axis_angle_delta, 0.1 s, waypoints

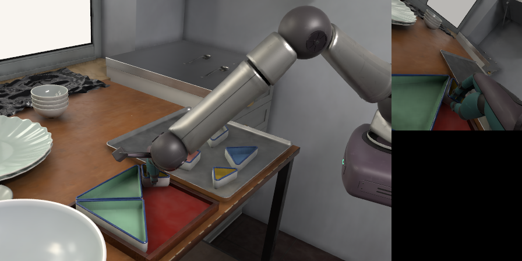R 591 222 863, 15 -22 -96, 52 -81 27, 0, tips 15 39 124, 24 53 125, 6 54 125, -10 43 56, -22 41 51. Base. Camera 166 1031 1435, 33 -84 -42, -91 -40 8

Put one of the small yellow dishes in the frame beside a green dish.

position: 0.0 0.0 -0.2; thumb: 0.1 1.2 -0.4; index: -0.2 -0.7 -0.3; middle: 0.0 -0.6 -0.3; ring: 0.0 0.0 0.0; little: 0.0 0.0 0.0
base: 0.0 0.0 0.0
